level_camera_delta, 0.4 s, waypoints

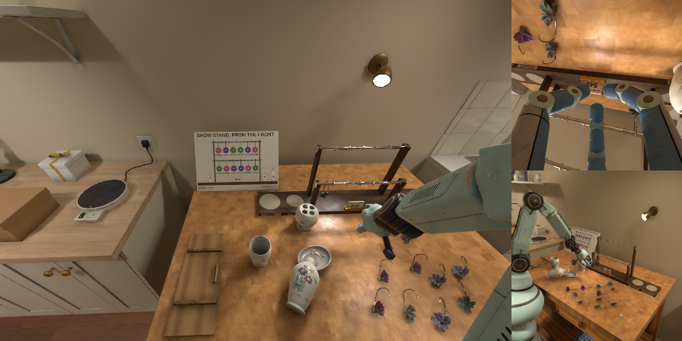R 385 533 398, 24 81 53, -85 -8 51, 20, tips 0 -18 146, 16 9 147, -16 9 147. Base. Camera 684, 0 61 79, 100 0 0

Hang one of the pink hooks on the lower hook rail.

R538512463488508549501t500500500i500500500m500500500 B500500500
